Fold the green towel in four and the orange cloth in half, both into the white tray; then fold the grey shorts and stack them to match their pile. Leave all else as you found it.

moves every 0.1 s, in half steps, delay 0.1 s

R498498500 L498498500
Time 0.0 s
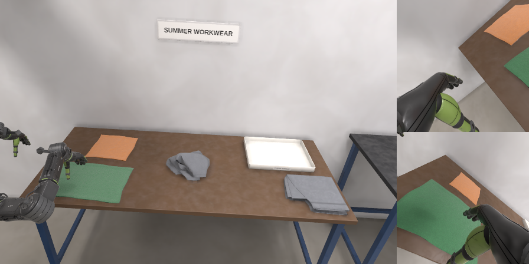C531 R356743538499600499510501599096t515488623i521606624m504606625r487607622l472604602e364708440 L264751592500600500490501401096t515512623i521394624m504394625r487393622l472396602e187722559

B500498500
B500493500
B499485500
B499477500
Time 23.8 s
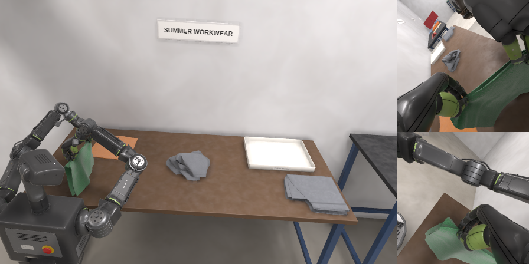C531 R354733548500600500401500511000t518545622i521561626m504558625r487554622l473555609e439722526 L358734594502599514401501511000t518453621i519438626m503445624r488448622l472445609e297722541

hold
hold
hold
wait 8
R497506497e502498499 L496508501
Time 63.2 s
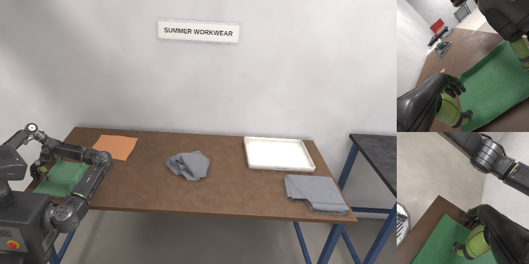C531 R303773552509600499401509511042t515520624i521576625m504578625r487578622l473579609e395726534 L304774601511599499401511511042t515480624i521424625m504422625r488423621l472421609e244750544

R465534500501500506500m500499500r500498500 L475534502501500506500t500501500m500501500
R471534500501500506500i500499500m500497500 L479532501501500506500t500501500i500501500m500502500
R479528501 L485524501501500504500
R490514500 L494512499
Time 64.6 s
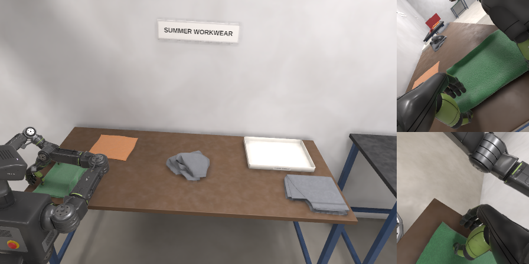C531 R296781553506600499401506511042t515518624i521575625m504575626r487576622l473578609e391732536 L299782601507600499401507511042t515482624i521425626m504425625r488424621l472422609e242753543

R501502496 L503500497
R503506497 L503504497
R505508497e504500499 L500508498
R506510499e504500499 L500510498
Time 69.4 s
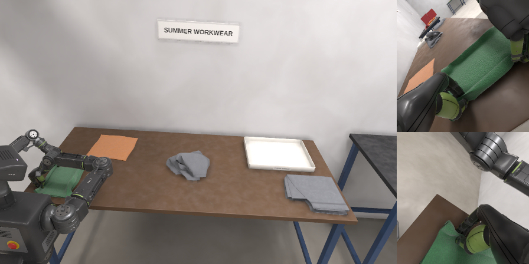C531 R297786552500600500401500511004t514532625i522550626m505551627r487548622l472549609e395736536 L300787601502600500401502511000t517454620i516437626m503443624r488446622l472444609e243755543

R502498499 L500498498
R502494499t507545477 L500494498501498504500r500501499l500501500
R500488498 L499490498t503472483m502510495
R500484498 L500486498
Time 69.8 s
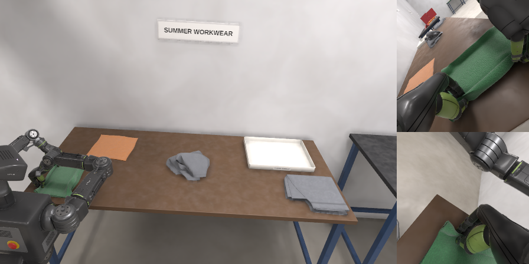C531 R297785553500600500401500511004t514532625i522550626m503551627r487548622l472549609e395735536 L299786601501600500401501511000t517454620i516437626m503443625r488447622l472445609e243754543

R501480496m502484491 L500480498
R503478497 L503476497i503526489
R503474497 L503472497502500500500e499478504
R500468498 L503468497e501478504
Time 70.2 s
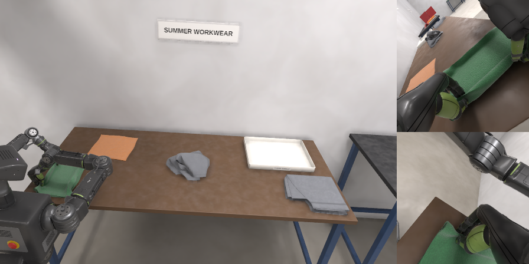C531 R297782552500600500401500511004t514532625i522550626m504551627r487548622l472549609e395733535 L299783601501600500401501511000t520454620i523437626m504443625r488447621l472445609e243751543

R500460498 L500460498502500500500t499471483i495526489m500511495
R501454496 L503456497502500500500
R500450498e495472497 L503450497504500501500
R500448498e493468496 L503448497r500501500
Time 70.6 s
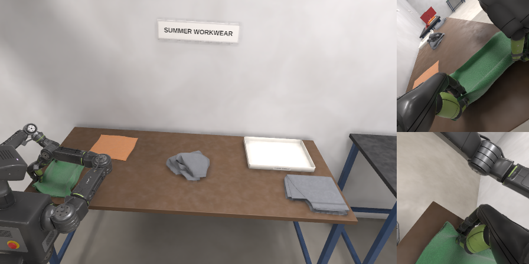C531 R297773552500600500401500511004t514532625i522550626m504551627r487547622l472549609e395728535 L299774601500600502401500511000t519454620i517437626m503444624r488447621l472445609e243747544

R501446496 L503444497502500500500i503527489
R499446496 L503446497502500499500
R499446498 L500446498504500499500
R497448497 L499448498504500501500l500501500
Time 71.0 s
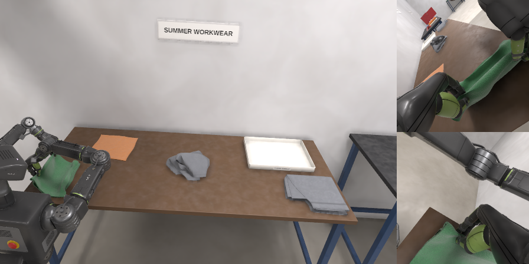C531 R297762552500600500401500511004t514532625i522550626m504551627r487547622l472549609e394723534 L300763601501600504401501511000t523453620i522437626m504447623r488448621l472445609e244741544

R495448497 L497448497504500501500t498472483
R492448498 L495448497i497528488
R492448498 L493448496504500501500
R492450498 L492450498504500499500
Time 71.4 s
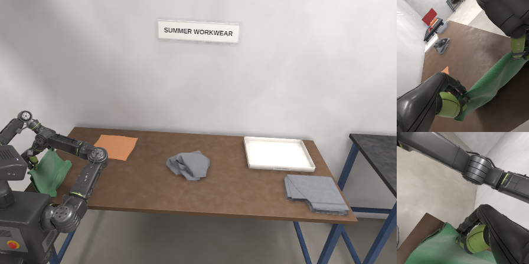C531 R295751552500600500401500511004t514532625i522550626m504551627r487547622l472549609e391718533 L298752601501600506401500511000t524453620i523437627m504449623r488448621l472446609e246735544

R492452498e483474494 L492452498504500499500
R492454498e481472494 L492454498m501505497
R490456498 L492454498504500501500
R492458498 L492458498
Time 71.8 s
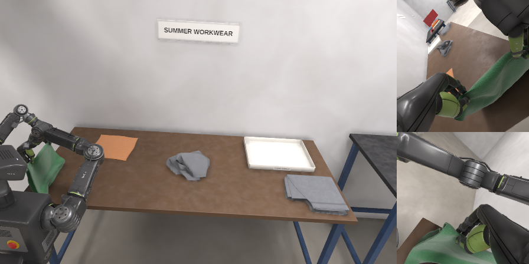C531 R293742552500600500401500511004t514532625i522550626m504551627r487547622l472549609e387713532 L296743602501600508401501510000t524453620i523437627m504449623r488448621l472446609e247729544

R492464498 L495464497
R494468499 L497468497502500500500
R498478500 L499478498
L500490498
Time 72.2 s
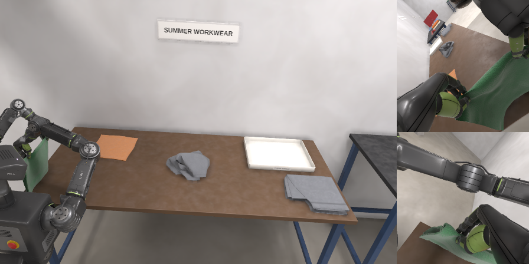C531 R291734553500600500401500511004t514532625i522550626m504551627r487547622l472549609e384710531 L295735602501599510401500511000t524453620i523437627m505449623r488448621l472446609e249724544

hold
hold
hold
R501498496
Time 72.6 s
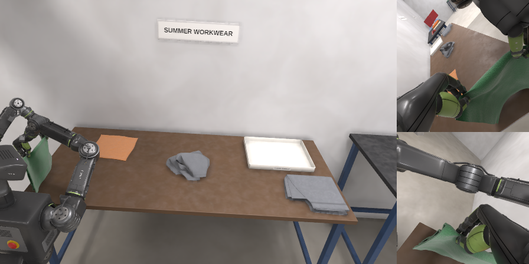C531 R291734553500600500401500511004t514532625i522550626m504551627r487547622l472549609e384710531 L295735602501599510401500511000t524453620i523437627m505449623r488448621l472446609e249724544

hold
hold
hold
hold
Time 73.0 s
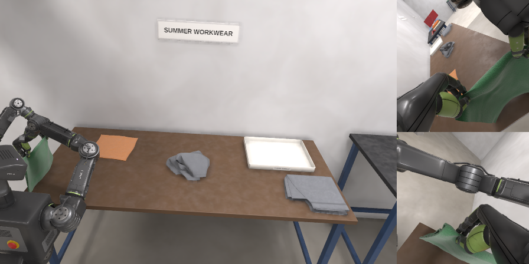C531 R291734553500600500401500511004t514532625i522550626m504551627r487547622l472549609e384710531 L295735602501599510401500511000t524453620i523437627m505449623r488448621l472446609e249724544

hold
hold
hold
hold
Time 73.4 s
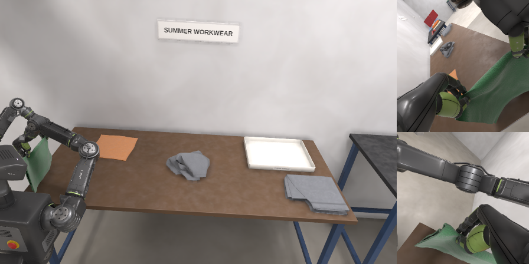C531 R291734553500600500401500511004t514532625i522550626m504551627r487547622l472549609e384710531 L295735602501599510401500511000t524453620i523437627m505449623r488448621l472446609e249724544

R507504497 L507504496
R513512497 L513512495
R519518498 L517516496498500500500
R521518497 L519516496
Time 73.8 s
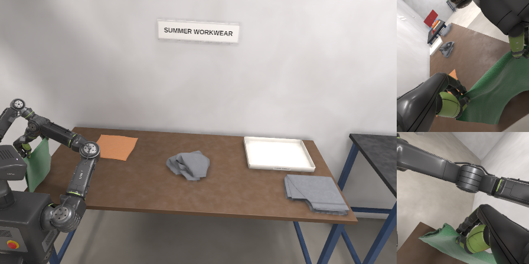C531 R293736552500600501401500511004t514532625i522550626m504551627r487547622l472549609e386711531 L296737601501599510401500511000t524453620i523437627m505449623r488448621l472446609e248726544

R522520495 L524520495498500501500e502508500
R524520495 L526520496
R528520494e529510499 L528518496498500500500
R532520495e531510497 L532520495
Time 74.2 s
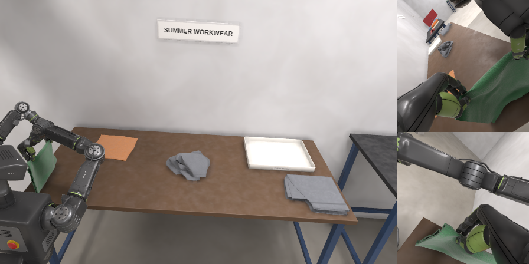C531 R297741552500600501401500511004t514532625i522550626m504551627r487547622l472549609e392714531 L301742601501600508401500511000t524453620i523437627m505449623r488448621l472446609e249729545

R534520494e533514498 L536522494498500501500
R538522495498500500500e536514496 L539522493498500501500
R540522495e538516495 L538522495496500499500
R538524495 L538522495
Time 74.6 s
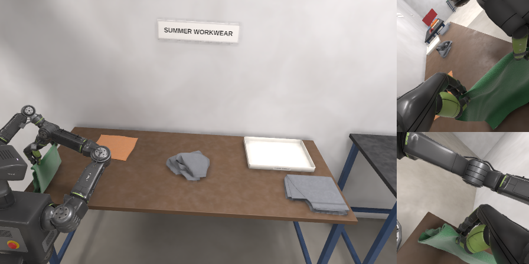C531 R305746551500600500401500511004t514532625i522550626m504551627r487547622l472549609e400717530 L308747600501600506401500511000t524453620i523437627m505449623r488448621l472446609e252731546

R539526493 L539526493498500501500
R539526493 L539528493
R538530495 L538530495
R536532494 L536530494498500500500
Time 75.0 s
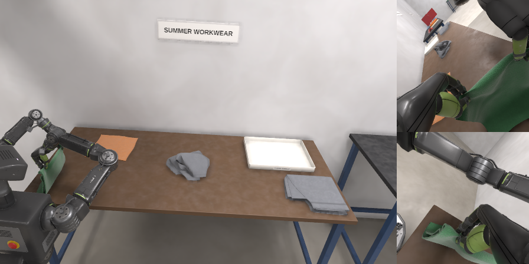C531 R313752550500600500401500511004t514532625i522550626m504551627r487547622l472549609e408722529 L317753599500600505401500511000t524453620i523437627m505449623r488448621l472446609e256735547

R536532494 L536530494
R536532494 L536532494
R536532494 L536534494500500500500
R534532494 L534532494498500500500
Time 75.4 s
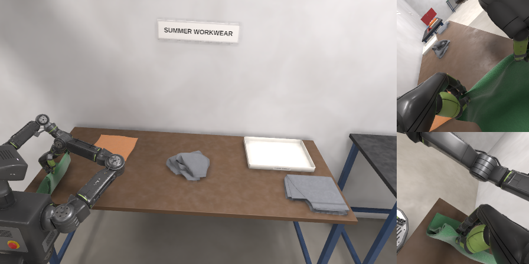C531 R321759549500600500401500511004t514532625i522550626m504551627r487547622l472549609e416727526 L324760599500600504401500511000t524453620i523437627m505449623r488448621l472446609e260739548

R534534496e532520485 L534532494
R534534496e533518483 L532532495498500500500
R532532495e531518483 L532532495498500500500
R530532495 L530532495498500501500
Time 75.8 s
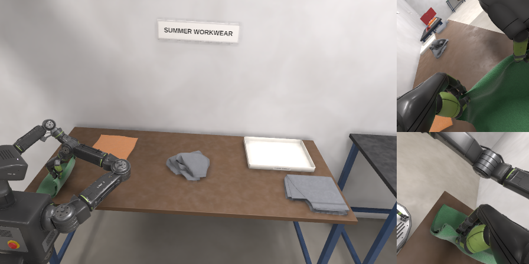C531 R328767549500600500401500511004t514532625i522550626m504551627r487547622l472549609e423731523 L332768598501600502401500511000t524453620i523437627m505449623r488448621l472446609e264743548

R530530495 L530530495498500501500
R530528495 L530528497498500500500
R528528496 L528528496
R528526496 L526524496
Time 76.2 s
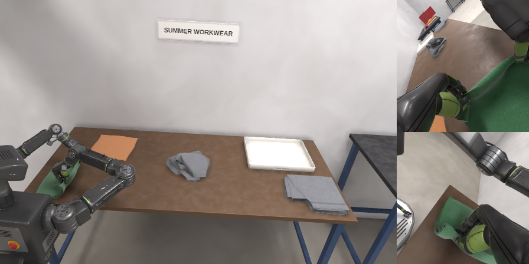C531 R335774548500600500401500511004t514532625i522550626m504551627r487547622l472549609e428736519 L339775597500600500401500511000t524453620i523437627m505449623r488448621l472446609e269746548

R526524496 L524522495
R524522495 L524522495
R522520495 L522520495
R519518496 L520516494
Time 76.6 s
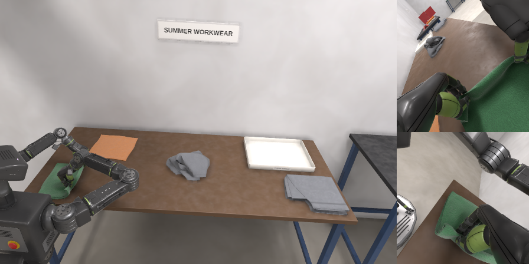C531 R340779547500600499401500511004t514532625i522550626m504551627r487547622l472549609e433739515 L344780596500600500401500511000t524453620i523437627m505449623r488448621l472446609e273748548

R517514498 L515514495
R513512497 L513512497
R507506497 L509506498
hold
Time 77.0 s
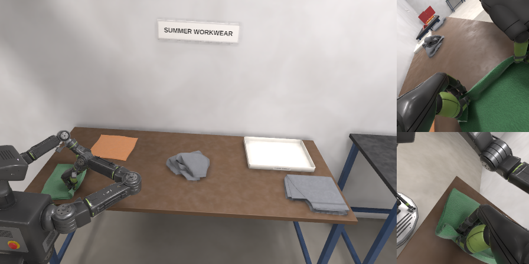C531 R344783547500600499401500511004t514532625i522550626m504551627r487547622l472549609e435741513 L348784596500600500401500511000t524453620i523437627m505449623r488448621l472446609e276749547

R499498498
hold
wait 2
R496498499 L496498499
L494498499
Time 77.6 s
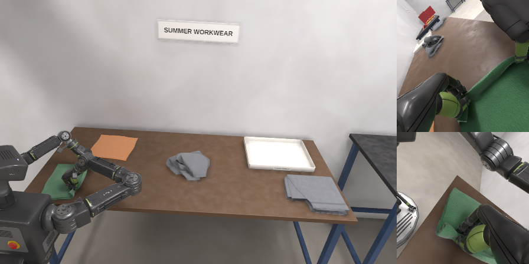C531 R344783547500600499401500511004t514532625i522550626m504551627r487547622l472549609e435741513 L348784596500600501401500511000t524453620i523437627m505449623r488448621l472446609e275749547

R496498499
L497498497
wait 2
R500498498t507542479i497477488m502485492r500501500l500501500 L500498498t497474486i497526490m500504498
R502498499t504528490i498490495m501494495r500505500l500505500 L503498497t494489495i497517494m500499500r500496501l500496500
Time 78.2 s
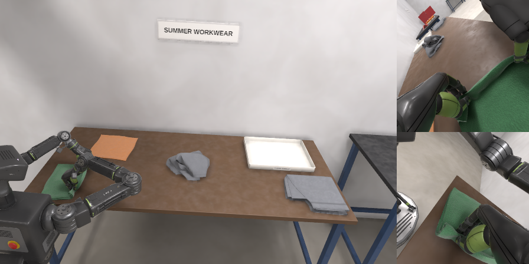C531 R344783547500600500401500511004t514532625i522550626m503551627r487547622l472549609e435741513 L347784596500600501401500511000t524453621i523437627m505449623r488448621l472446609e275750547

R503498497t502509498i499504499m501505498r500511501l500510500 Lt492507502i498507498m499493502r500493500l500493500e502492500
R503498497t502504500i500506500m501506499r500508500 L503496497t491515503i499502498m499490502r500491500l500493500
R502498499t502497500i501512500m501509499r500511500l500509500 L502496499t491518503i500501498m499488502r500492500l500492500
R502498499t502497500i501507499m501506499r500506500l500507500 L504498499t493517502i500498499m500489502r500494500l501493500
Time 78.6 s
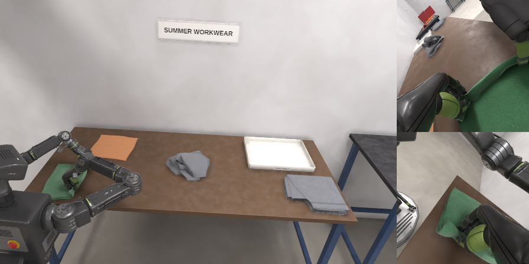C531 R345783547500600500401500511009t514534625i521558626m504559626r487557622l472558609e435741513 L348783596500600501401500511007t517462623i521439625m504441624r488440621l472439609e276748547

R504496499t502493499i500510498m501509498r500508500l500508500 L502496499t498509501i500496500m500494501r500495500l501494500
Rt500495499i500503499m500504499l501506500 L503496497t501505500i500494500m500496500r500494500l500494500
R503496497t500494500i500504500m500504500r500506500l501507500 L503496497t502501500
R503496497t499494501i500504501m500504501r500507500l500507500 L502496499t501503500i500494501m500496500r500495500l500494500
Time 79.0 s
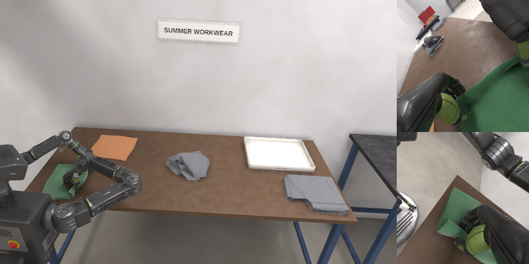C531 R346782547500600499401500511024t516528624i521567625m504567624r487565622l472567609e436741512 L350783596500600501401500511027t514475624i521434625m504432625r488433621l472431609e277748547

R502494499 L502494499l500496500
R502492499t500495500i500505500m500505500r500505500l500505500 L503492497t500505500i500495500m500495500r500495500l500495500
R502488499i500503500 L505488497
R502486499t500496500i500504500m500504500r500504500l500504500 L505484497t500505500i500496500m500496500r500495500l500496500
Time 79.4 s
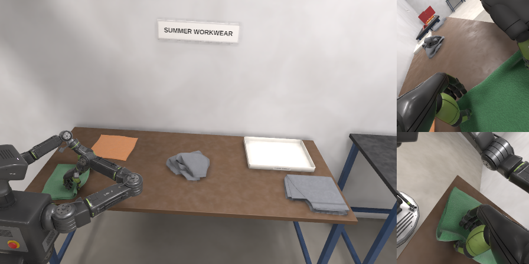C531 R347781547500600500401500511035t515522625i521572625m504572625r487573622l472574609e437740511 L350783596500600500401500511036t515478624i521428625m504428625r487428622l472425609e278747547

R502484499t500497500i500503500m500503500l500504500 L503482497i500497500l500497500
R503480497t500495500i500505500m500505500r500505500l500505500 L502480499t500505500i500495500m500495500r500495500l500495500
R503480497 L500480498r500497500
R503480497 L499480496498498500500
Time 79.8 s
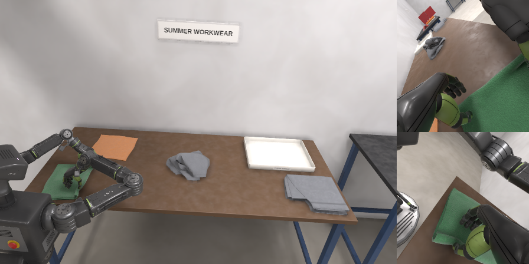C531 R348778546500600500401500511045t515517624i521577625m504577625r487577622l472580610e437739511 L352779596500600501401500511045t514483624i521423625m504423626r487422622l472420609e279745547

R504480499500508500500l500501500 L497478497500492500500r500499500
R504478501500516500500t500499500i500501500m500501500r501501500l500501500 L493478496500486500500r500499500l500499500
R506478501502518500500 L487478495500482500500
R505476503502518500500t500499500r500501500l500501500 L481476494500480500500t501501500i500499500m500499500r500499500
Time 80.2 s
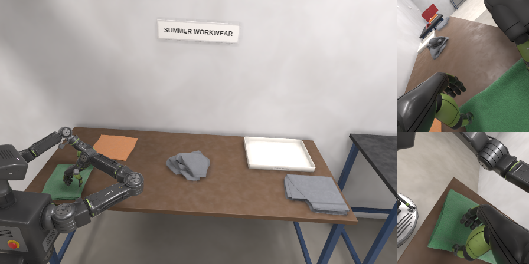C531 R349774547500600500402500518049t515515624i521579625m504579625r488579622l472581610e438737509 L351775595500600500400500504049t514485624i521421625m504421625r487421621l472419609e275744548

R507476506500518500500e507480489 L477474493500480500500
R507474506500518500500t500499500i500501500m500501500r500501500 L473474492500482500500r500499500l500499500
R508472508500518498500 L469472491500482500500t500501500e457490500
R510472509500520498500t500499500r500501500l500501500 L465470490500482500500i500499500r500499500e455484500
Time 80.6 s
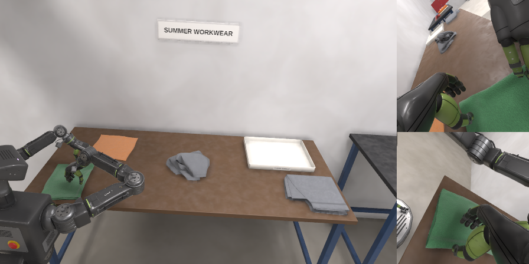C531 R351769548499600500405499531050t515514624i521579625m504580625r488580622l472582610e440733507 L346770594500600500401500489050t515486624i521421625m504420625r487420621l472418609e267743548

R510472511500520500500 L463470489500482500500
R508472510500516500500 L463470489500482500500
R505480505500510500500 L475480492
L491492496498496500500
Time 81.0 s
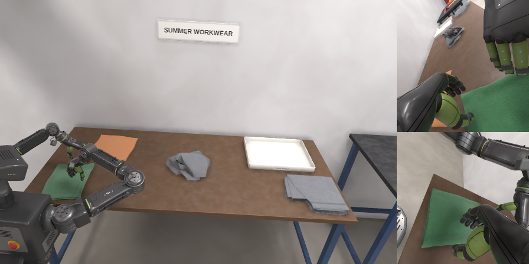C531 R353764551500600500410500544051t515514624i521580625m504580625r487580622l472583610e440730506 L339764592500600501403500476051t515486624i521420625m504420625r487419621l472418609e258741547

hold
hold
hold
hold
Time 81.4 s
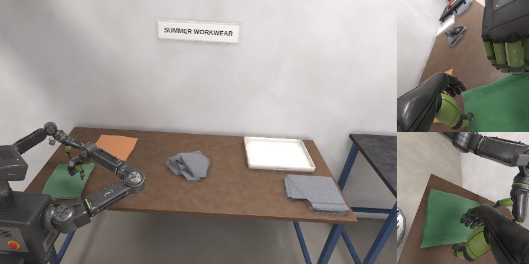C531 R353763550500600500410500544051t515514624i521580625m504580625r487580622l472583610e440730505 L339763592500600500403500476051t515486624i521420625m504420625r487419621l472418609e258741547

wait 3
R500498502500506500500 L485498494500494500500
R501498506498512501500 L471498491498486500500
R502498509498514501500 L461498489499480498500
R503498513498516501500 L458500486497476497500
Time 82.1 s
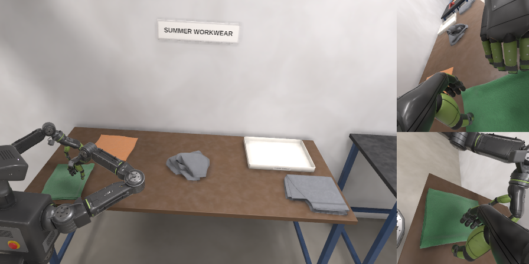C531 R354763551499600499413500549051t515514624i521580625m504580625r487580622l472583610e440730505 L335763591501600499405500469051t515486624i521420625m504420625r487419621l472418609e252742546

R505500515497520503500 L455500483496474499500
R505500515497522503500 L453500483496472499500
R505502515497524503500 L453502483497470497500
R502502517497524503500 L453502481495468497500
